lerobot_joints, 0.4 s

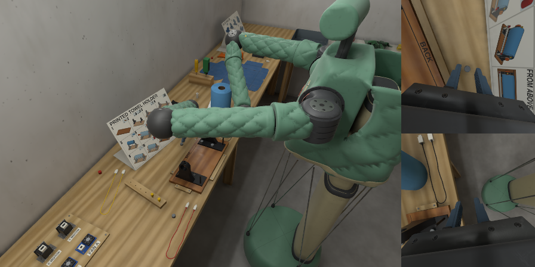R joints 88 19 -120 136 -103 90 29, 392 -50 123, 0 -38 -93, -100 0 0, 29. L joints 88 25 -119 102 67 -78 -36, 734 76 55, 18 30 -94, 86 -52 0, 32. Torso joints 845. Base. Camera 145 1041 1098, 32 -67 -67, -90 -43 -1
{"right_j1.pos": 88.3, "right_j2.pos": 19.1, "right_j3.pos": -119.7, "right_j4.pos": 135.5, "right_j5.pos": -103.2, "right_j6.pos": 90.1, "right_j7.pos": 29.1, "right_grip.pos": 26, "left_j1.pos": 88.0, "left_j2.pos": 24.6, "left_j3.pos": -118.6, "left_j4.pos": 102.0, "left_j5.pos": 67.2, "left_j6.pos": -77.5, "left_j7.pos": -36.0, "left_grip.pos": 29, "t1.pos": 844.7, "forward.pos": 0.0, "left.pos": 0.0, "turn_left.pos": 0.0}

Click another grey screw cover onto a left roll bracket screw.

{"right_j1.pos": 88.3, "right_j2.pos": 19.1, "right_j3.pos": -119.7, "right_j4.pos": 135.5, "right_j5.pos": -103.1, "right_j6.pos": 90.1, "right_j7.pos": 29.1, "right_grip.pos": 26, "left_j1.pos": 87.4, "left_j2.pos": 24.5, "left_j3.pos": -118.8, "left_j4.pos": 101.5, "left_j5.pos": 66.7, "left_j6.pos": -77.2, "left_j7.pos": -36.1, "left_grip.pos": 29, "t1.pos": 844.5, "forward.pos": 0.0, "left.pos": 0.0, "turn_left.pos": 0.0}
